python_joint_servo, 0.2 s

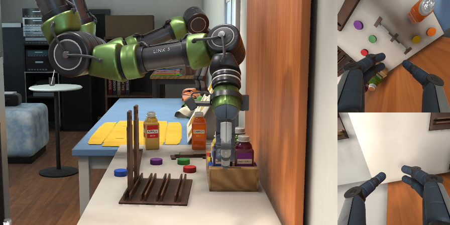R joints 13 19 80 -36 -92 -103, 568 -391 161, 1 7 -100, 7 100 7, 32, tips 0 -25 145, 12 24 147, -12 24 146. L joints 2 11 102 -23 -83 -141, 571 270 226, -1 -5 -100, 73 68 -4, 34, tips 0 26 146, 12 -25 146, -12 -25 146. Torso joints 771. Base. Camera 475 -1487 425, -2 99 -15, 100 2 0
right.servo_j([0.230, 0.332, 1.403, -0.620, -1.607, -1.794])
right.gripper.move(0.032)
right.move_thumb(0.000, -0.025, 0.145)
right.move_index(0.012, 0.024, 0.147)
right.move_middle(-0.012, 0.024, 0.146)
left.servo_j([0.030, 0.195, 1.781, -0.398, -1.448, -2.464])
left.gripper.move(0.034)
left.move_thumb(0.000, 0.026, 0.146)
left.move_index(0.012, -0.025, 0.146)
left.move_middle(-0.012, -0.025, 0.146)
torso.move(0.771)
base.move(0.000, 0.000, 0.000)

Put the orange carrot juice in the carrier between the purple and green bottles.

right.servo_j([0.229, 0.332, 1.403, -0.621, -1.607, -1.793])
right.gripper.move(0.031)
right.move_index(0.012, 0.023, 0.146)
left.servo_j([0.225, 0.188, 1.753, -0.375, -1.421, -2.467])
